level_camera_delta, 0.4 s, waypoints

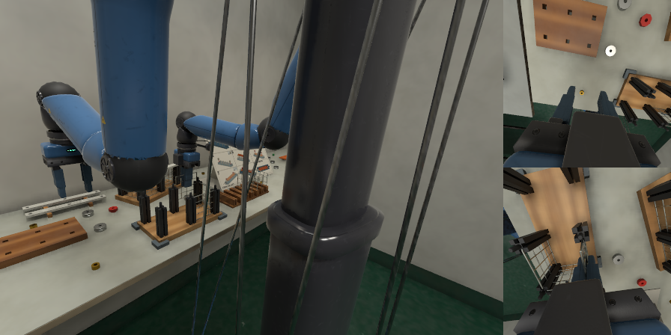R -221 322 791, -2 100 -3, -76 0 65, 6. L -437 257 544, 0 100 -1, 65 0 76, 45. Base. Camera 439, 2 30 95, 100 -7 0

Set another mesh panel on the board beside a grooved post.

R500530500500500500494 L500500500501501501500 B500500500
